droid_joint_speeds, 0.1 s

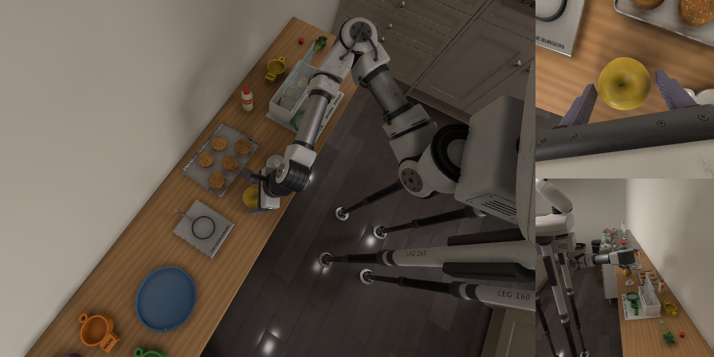R joints 42 102 -96 137 -110 70 78, 618 182 958, 38 16 -91, 39 -92 0, 84. Torso joints 687. Base. Camera 527 347 1700, 10 -30 -95, -91 -41 3

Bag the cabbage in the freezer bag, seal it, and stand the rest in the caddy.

[0.01, 0.00, -0.01, 0.00, -0.01, 0.00, 0.00, 0.26, 0.000, 0.000, 0.000, 0.00]
